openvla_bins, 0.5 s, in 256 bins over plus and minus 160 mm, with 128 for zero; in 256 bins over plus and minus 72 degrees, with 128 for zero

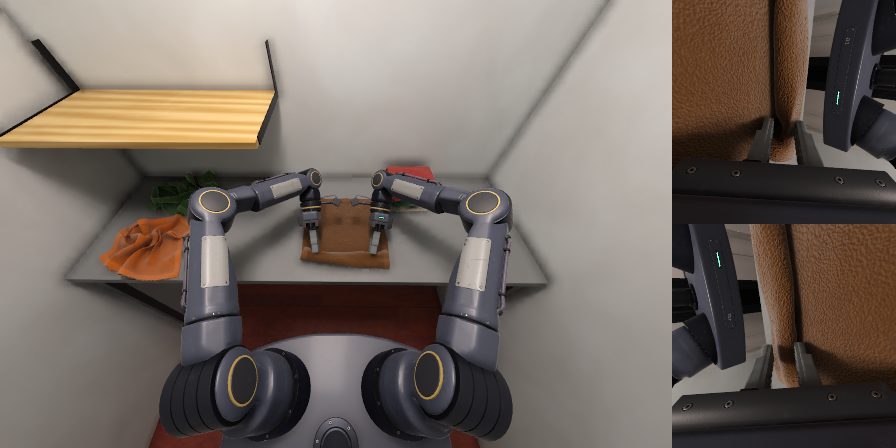R 121 84 736, -17 98 4, 3 -4 100, 24. L -67 80 738, 11 99 4, -3 4 -100, 24. Base. Head 0 52. Camera 1468, 0 -61 -79

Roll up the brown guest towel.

128 108 124 143 129 128 71 128 108 125 143 129 128 70 128 128 128 128 128
